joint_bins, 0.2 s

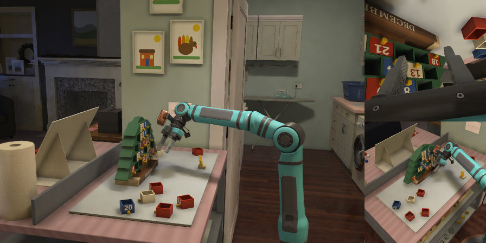R joints 14 0 89 36 80 -76, 712 -24 160, 32 52 -79, -86 51 -1, 55. Base. Camera 71 1576 638, 31 -93 -19, -95 -32 2

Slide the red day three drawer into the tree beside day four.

113 129 129 122 151 96 144 128 128 128
